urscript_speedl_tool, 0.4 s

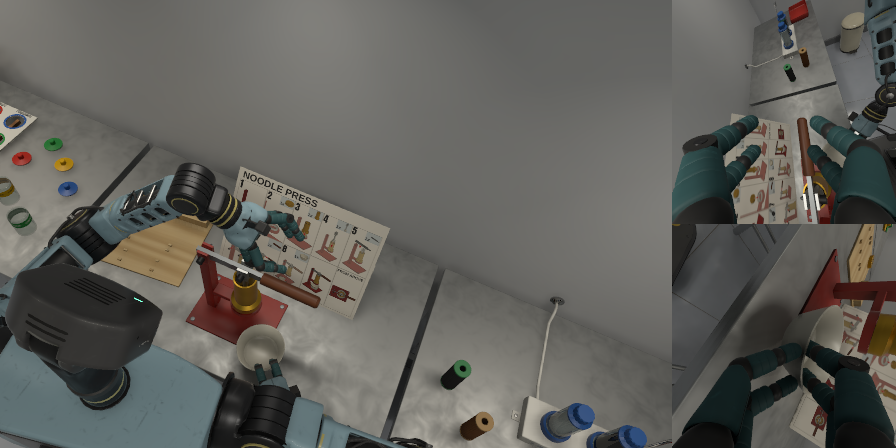R -10 1228 372, -24 66 71, -26 -75 61, 0, tips 19 9 122, 19 23 132, -19 23 133, -19 7 119. L 7 826 489, 73 68 -7, -42 37 -83, 52, tips 19 34 131, 19 -34 131, -19 -34 131, -19 35 132. Base. Camera 1281, 11 82 56, 99 -13 0

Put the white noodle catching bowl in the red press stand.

speedl(in_tool([0.096, 0.058, 0.078, 0.03, 0.06, 0.00]), a=5) # right
rq_move(255) # right
set_thumb([0.000, 0.000, 0.000]) # right
set_index([0.000, 0.000, 0.000]) # right
set_middle([0.000, 0.000, 0.000]) # right
set_ring([0.000, 0.000, 0.000]) # right
speedl(in_tool([-0.001, 0.000, 0.000, 0.00, 0.00, 0.00]), a=5) # left
rq_move(134) # left
set_thumb([0.000, 0.000, 0.000]) # left
set_index([0.000, 0.000, 0.000]) # left
set_middle([0.000, 0.000, 0.000]) # left
set_ring([0.000, 0.000, 0.000]) # left
set_base([0.000, 0.000, 0.000])
